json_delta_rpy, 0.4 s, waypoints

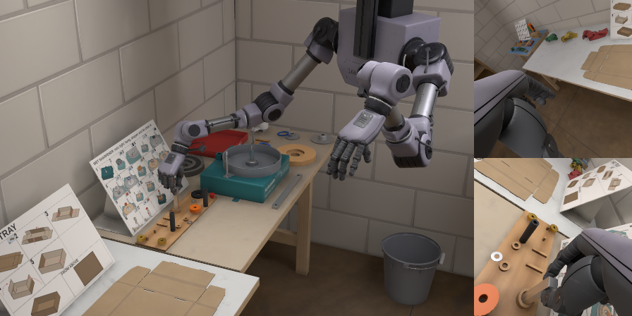R 592 -423 97, 0 0 -100, 94 35 0, 2, tips 14 33 124, 21 56 125, 5 44 72, -11 40 64, -27 38 58. L 593 425 527, 0 0 -100, -100 0 0, 96, tips 15 12 123, 26 -105 124, 5 -106 125, -16 -106 122, -40 -102 103. Base. Camera 1626 1371 1202, -53 -73 -43, -80 60 -1

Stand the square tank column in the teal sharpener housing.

{"right": {"position": {"x": 0.3, "y": -0.1, "z": 15.6}, "rotation": {"roll": -0.3, "pitch": -0.4, "yaw": 0.5}, "grip": 0.00, "thumb": {"thumb_x": 3.0, "thumb_y": 14.0, "thumb_z": -4.0}, "index": {"index_x": -1.0, "index_y": -12.3, "index_z": -5.3}, "middle": {"middle_x": 0.0, "middle_y": 0.0, "middle_z": -4.6}, "ring": {"ring_x": 0.0, "ring_y": 0.0, "ring_z": -4.6}, "little": {"little_x": 0.0, "little_y": -0.4, "little_z": -3.2}}, "left": {"position": {"x": 0.1, "y": -0.1, "z": 0.1}}, "base": {"forward": -0.1, "left": -0.1, "turn_left": 0.0}}
